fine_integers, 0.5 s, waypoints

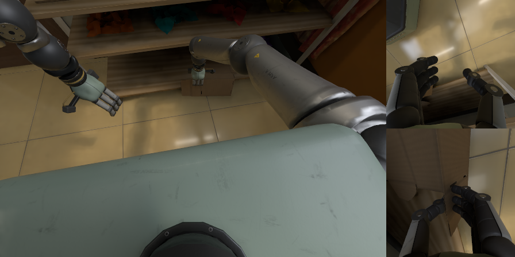R 702 -143 137, 19 -3 -98, -97 14 -19, 3, tips 0 -10 145, 23 11 147, 0 10 146, -23 10 147. L 435 268 399, -1 0 -100, 49 87 -1, 50, tips 0 35 145, 23 -34 147, 0 -33 147, -23 -33 146. Base. Head -10 69. Camera 109 -9 865, 35 -6 -93, -17 -98 0
70231,-14320,13673,-19701,22760,-2159,254,0,-1008,14460,2303,1054,14667,0,1016,14588,-2303,953,14662,43453,26801,39917,-7861,-30302,89,5025,0,3453,14485,2303,-3350,14664,0,-3342,14699,-2303,-3267,14615,0,0,0,-1754,11990

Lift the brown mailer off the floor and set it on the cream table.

68021,-14244,13922,-20094,22946,-1516,0,0,690,13561,2303,5,14217,0,266,14288,-2303,-145,14163,43490,26743,39911,-7862,-30306,85,5101,0,3491,14489,2303,-3397,14680,0,-3306,14694,-2303,-3279,14608,70,3,0,-1718,11975
